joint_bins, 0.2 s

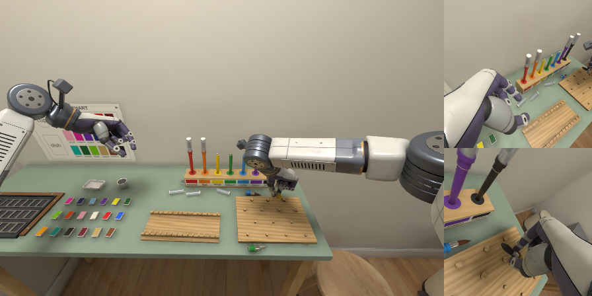R joints 98 26 -108 92 69 -100 122, 587 -178 91, -9 -4 -100, 51 -86 -1, 1, tips 15 35 125, 16 59 127, 7 44 67, -10 40 60, -21 40 54. L joints 62 50 -26 83 94 -89 21, 585 279 262, -26 -57 -78, -95 31 8, 13, tips 15 -27 124, 15 -66 126, 6 -43 74, -10 -40 66, -21 -39 60. Torso joints 626. Base. Camera 139 1 558, 84 1 -55, 1 -100 0

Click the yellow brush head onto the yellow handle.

130 131 135 139 116 138 147 1 128 128 128 128 128 128 128 128 128 128 128 128 128 128 128 128 128 128 128 128 128 128 35 128 128 128 128 128 128 128 128 128 128 128 128 128 128 128 128 128 128 128
